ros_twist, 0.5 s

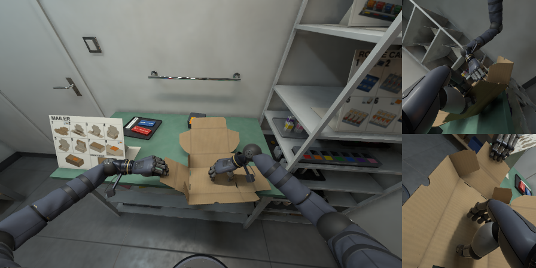R 487 -63 831, 0 0 -100, 0 100 0, 62, tips 15 8 124, 21 86 125, 4 86 125, -12 86 122, -28 88 109. L 452 197 902, 24 -65 -72, 0 74 -67, 0, tips 16 -39 124, 21 -52 125, 5 -50 125, -12 -47 121, -27 -49 110. Base. Head 5 42. Camera 134 7 1440, 74 6 -67, 9 -100 0

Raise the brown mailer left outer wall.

right_twist: {linear: {x: 0.003, y: -0.013, z: 0.000}, angular: {x: 0.00, y: 0.00, z: 0.00}}
right_gripper: {position: 0.062}
right_thumb: {thumb_x: 0.000, thumb_y: 0.000, thumb_z: 0.000}
right_index: {index_x: 0.000, index_y: 0.000, index_z: 0.000}
right_middle: {middle_x: 0.000, middle_y: 0.000, middle_z: 0.000}
right_ring: {ring_x: 0.000, ring_y: 0.000, ring_z: 0.000}
right_little: {little_x: 0.000, little_y: 0.000, little_z: 0.000}
left_twist: {linear: {x: 0.001, y: 0.006, z: -0.008}, angular: {x: 0.02, y: -0.09, z: -0.12}}
left_gripper: {position: 0.000}
left_thumb: {thumb_x: -0.003, thumb_y: -0.001, thumb_z: 0.000}
left_index: {index_x: 0.000, index_y: 0.003, index_z: 0.000}
left_middle: {middle_x: 0.000, middle_y: 0.000, middle_z: 0.000}
left_ring: {ring_x: -0.001, ring_y: -0.002, ring_z: 0.000}
left_little: {little_x: 0.000, little_y: 0.000, little_z: 0.000}
cmd_vel: {linear: {x: 0.000, y: 0.000}, angular: {z: 0.000}}
head: {pan: 0.00, tilt: 0.00}
